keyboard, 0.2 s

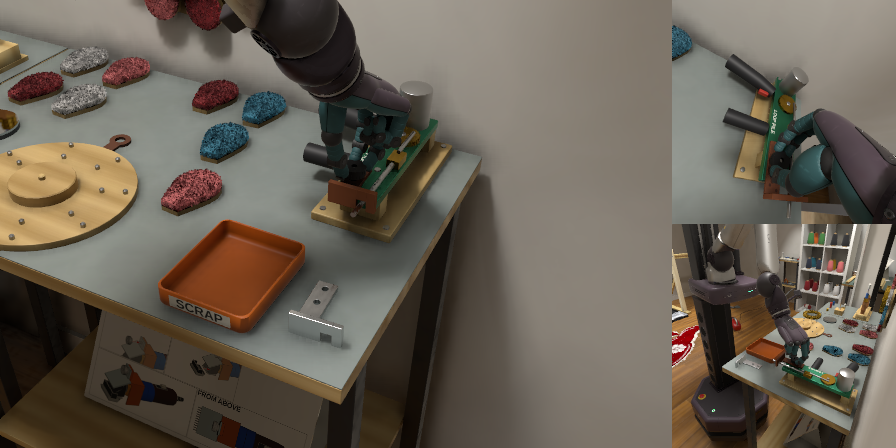R 35 441 703, 0 100 0, 65 0 76, 18, tips 16 30 124, 23 62 124, 6 64 125, -10 42 56, -22 42 51. Base. Camera 519, 2 60 80, 100 -4 0

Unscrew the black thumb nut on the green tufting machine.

> q22 x15 ring 0 2 -1
